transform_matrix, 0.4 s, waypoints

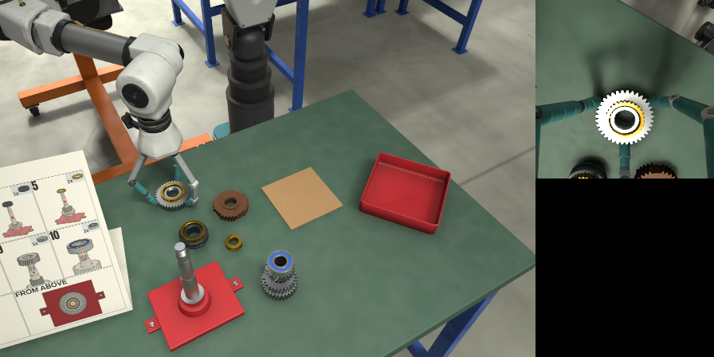R 470 -406 14, 0 0 -100, 1 100 0, 68, tips 0 -41 199, 35 21 199, -35 20 199. Base. Camera 1122 -508 765, -59 30 -75, 46 89 -1
matrix: -1.000 0.014 0.000 0.470 0.014 1.000 0.000 -0.406 0.000 0.000 -1.000 0.014; gripper: 0.068; thumb: 0.000 -0.041 0.199; index: 0.035 0.021 0.199; middle: -0.035 0.020 0.199
base: 0.000 0.000 0.000

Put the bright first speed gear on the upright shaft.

matrix: -1.000 0.013 0.000 0.469 0.013 1.000 -0.001 -0.406 0.000 -0.001 -1.000 0.038; gripper: 0.053; thumb: 0.000 -0.026 0.196; index: 0.015 0.009 0.195; middle: -0.013 0.008 0.194
